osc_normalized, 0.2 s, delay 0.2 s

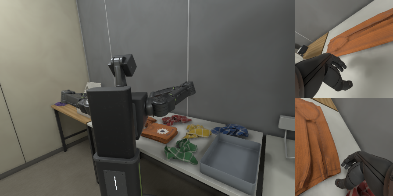R 487 -102 72, -13 0 -99, 99 4 -13, 37, tips 13 14 104, 18 64 105, 3 64 105, -11 65 102, -23 67 92. L 406 228 71, -14 0 -99, -99 -2 14, 36, tips 12 -15 105, 18 -64 106, 3 -64 106, -11 -64 103, -23 -66 92. Base. Camera -692 -297 547, 95 20 -25, 19 -98 -6

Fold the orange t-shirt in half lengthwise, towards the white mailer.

[0.024, 0.004, -0.003, 0.008, -0.020, 0.193, -0.10, 0.000, 0.000, 0.000, 0.000, 0.000, 0.000, 0.000, 0.000, 0.000, 0.000, 0.000, 0.000, 0.000, 0.000, 0.000, -0.015, -0.175, 0.002, 0.005, -0.027, 0.087, -0.09, 0.000, 0.000, 0.000, 0.000, 0.000, 0.000, 0.000, 0.000, 0.000, 0.000, 0.000, 0.000, 0.000, 0.000, 0.000, 0.000, 0.000, 0.000]
